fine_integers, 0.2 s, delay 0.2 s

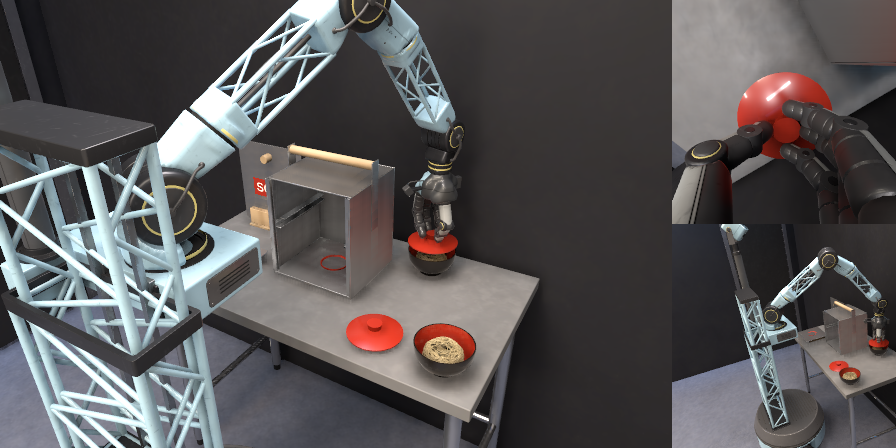R 723 -265 869, 0 2 -100, 64 77 2, 31, tips 0 -25 175, 30 6 176, 0 29 178, -30 7 176. Base. Camera -493 -704 1561, 75 47 -46, 52 -86 -2
72271,-26481,86933,-10715,-29500,-334,3116,0,-2516,17507,3034,630,17609,0,2930,17843,-3034,653,17626,0,0,0

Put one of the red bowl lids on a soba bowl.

72109,-26465,84521,-10801,-29601,-548,1667,0,-1916,17407,3034,597,17594,0,1830,17543,-3034,652,17613,-2,0,0
